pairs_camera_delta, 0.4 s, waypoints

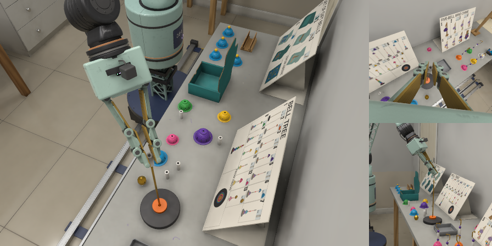R -83 75 674, 30 91 30, -88 38 -28, 14. Base. Camera 935, -1 -60 -80

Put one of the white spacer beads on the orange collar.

position x=+1 y=+5 z=+4 rotation rx=-0.1 ry=+0.1 rz=-0.1 grip=-13 | base forward=+0 left=+0 turn_left=+0.0
